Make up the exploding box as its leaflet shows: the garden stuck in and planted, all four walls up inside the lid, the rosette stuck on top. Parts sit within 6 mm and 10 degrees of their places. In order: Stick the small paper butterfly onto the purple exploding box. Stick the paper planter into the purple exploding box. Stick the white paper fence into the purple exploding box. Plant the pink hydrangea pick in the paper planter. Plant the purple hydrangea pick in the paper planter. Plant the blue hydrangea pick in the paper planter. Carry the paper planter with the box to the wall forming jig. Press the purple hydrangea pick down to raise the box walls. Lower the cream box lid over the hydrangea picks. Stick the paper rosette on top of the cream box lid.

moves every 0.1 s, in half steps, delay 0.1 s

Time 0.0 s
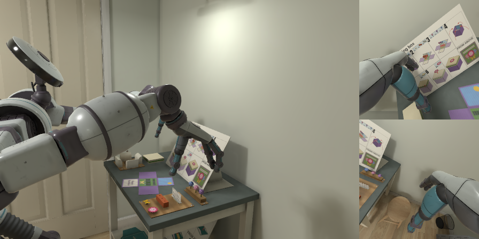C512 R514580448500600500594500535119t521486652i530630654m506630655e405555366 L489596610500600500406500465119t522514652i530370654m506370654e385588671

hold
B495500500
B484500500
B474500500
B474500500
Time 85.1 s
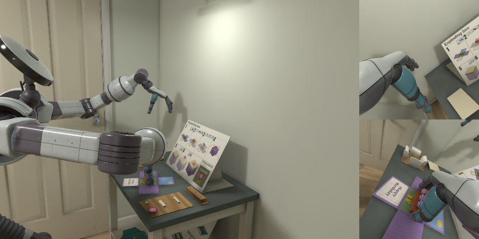C512 R465642565500600502486498599072t522513654i534606655m509605654e459560430 L472575673500600500406500465119t522514652i530370654m506370654e348575684

R495436506
R487434518e503464512
R475450537497496501500
R467472559498488499500
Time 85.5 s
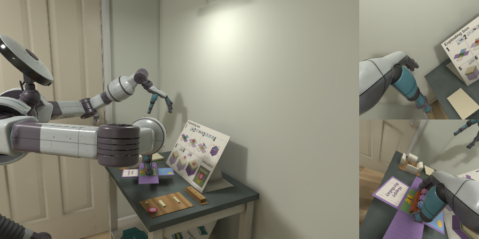C512 R463628567500600503486497599072t521513653i534605655m509605654e459553430 L472575673500600500406500465119t522514652i530370654m506370654e348575684

R458490577500482500500e524498578
R452498586500482500500e524498592
R448500588500482500500e522502593
R447500590500482500500e518506595
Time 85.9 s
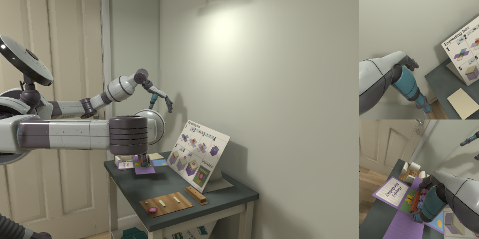C512 R455625582500600501475499597072t521513653i534605655m509605654e463551446 L472575673500600500406500465119t522514652i530370654m506370654e348575684

R447498590502482501500e513504597
R447498590502482501500e508504597
R447500590501482498500e504506602
R447502590500482500500e500514600
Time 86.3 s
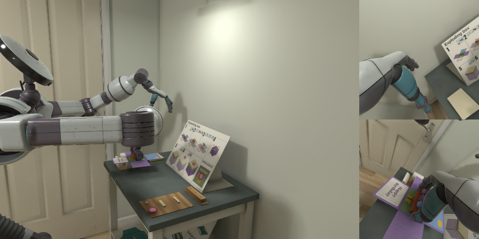C512 R443624602499600501461498592072t521513653i534605655m509605654e466552468 L472574673500600500406500465119t522514652i530370654m506370654e348574684

R454500582502486501500e496510591
R461504566502490501500
R472506549503492499500
R478514536
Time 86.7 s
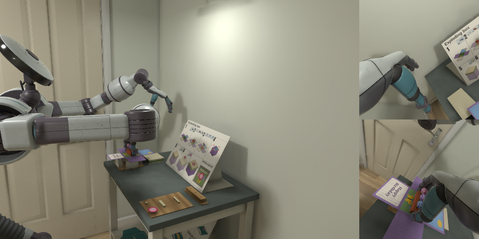C512 R433625620499600501451499587072t521513653i534605655m509605654e465554488 L472575673500600500406500465119t522514652i530370654m506370654e348575684

R486512524
R493508510
R499502502
hold
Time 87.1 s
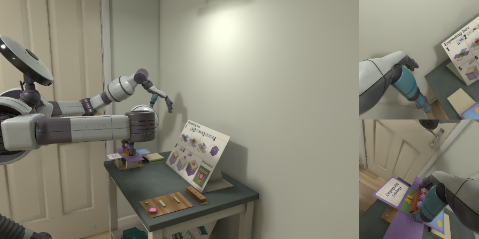C512 R429627626499600502450498586072t521513653i534605655m509605654e464557494 L472575673500600500406500465119t522514652i530370654m506370654e348575684

hold
hold
hold
hold
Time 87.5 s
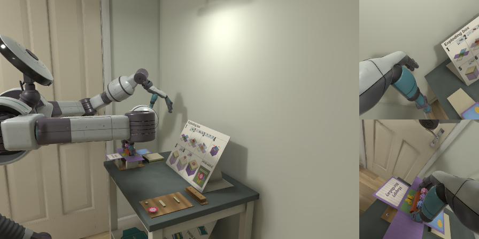C512 R429627625499600502450498586072t521513653i534605655m509605654e464557494 L471575673500600500406500465119t522514652i530370654m506370654e348575684

R497510501500502500500
R496518500
R496520500e499502506
R497516501
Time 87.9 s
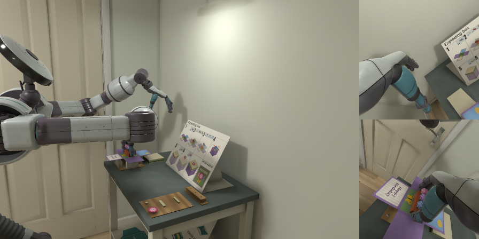C512 R429629625499600502451498587072t521513653i534605655m509605654e464558494 L471575673500600500406500465119t522514652i530370654m506370654e348575684

R499510502
hold
hold
hold
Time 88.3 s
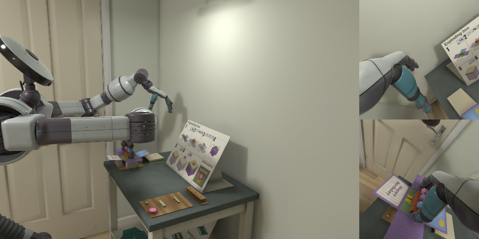C512 R428631626499600502451498587072t521513653i534605655m509605654e464558494 L471575673500600500406500465119t522514652i530370654m506370654e348575684

hold
Rt501506500i500497500m500497500
Rt499500500i500499500m500499500
Rt500499500i500501500m500501500
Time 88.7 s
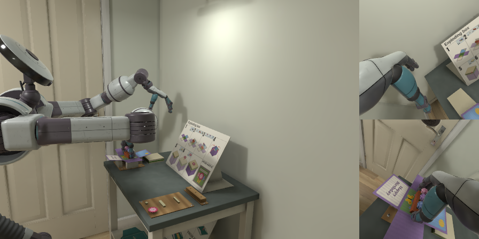C512 R428631626499600502451498587072t521513653i534605655m509605654e464558494 L471575673500600500406500465119t522514652i530370654m506370654e348575684

Ri500501500
Rt500499500i500501500m500501500
Ri500502500m500501500
Rt500495500i500505500m500505500
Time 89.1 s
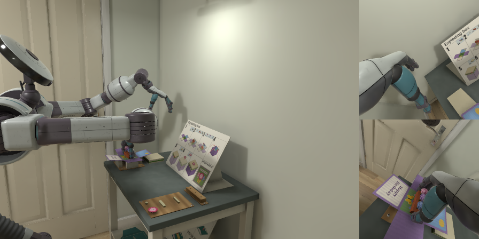C512 R428631626499600502451498587075t521511653i534607655m509606654e464558494 L471575673500600500406500465119t522514652i530370654m506370654e348575684

Rt500490500i500508500m500509500
hold
Rt501495500i500503500m500504500
hold
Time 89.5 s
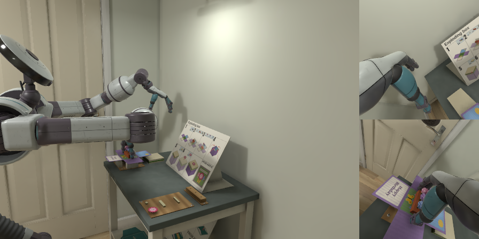C512 R428632626499600502451498587092t521502653i534614655m509614654e464558494 L471575673500600500406500465119t522514652i530370654m506370654e348575684

hold
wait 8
R501492498
R501482498
R500468500
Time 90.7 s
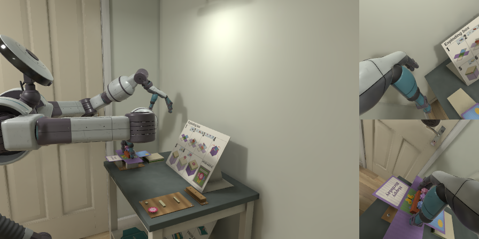C512 R429630625499600502451498587094t522501653i534615655m509615654e464558494 L472575673500600500406500465119t522514652i530370654m506370654e348575684

R497454501
R498446499e498464499
R500446500
R500454500
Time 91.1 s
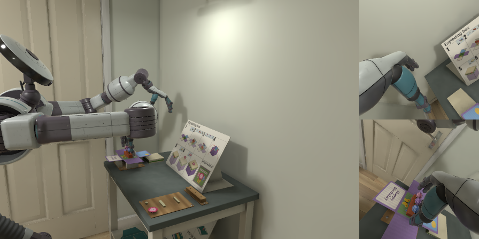C512 R429620625500600502451498587094t522501653i534615655m509615654e464553493 L472575673500600500406500465119t522514652i530370654m506370654e348575684

R500468500
R500482500
R500494500
hold
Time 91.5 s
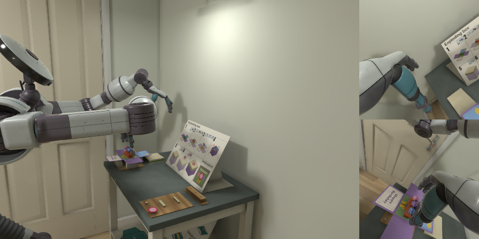C512 R428614625499600502451498587094t522501653i534615655m509615654e464549493 L472575673500600500406500465119t522514652i530370654m506370654e347575684

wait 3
Rt506503501i500504499
Rt539525500i501518496m500512501
Rt566557485i502536487m500537496
Rt563586461i502548474m498554486
Rt522596444i502538475m498556473
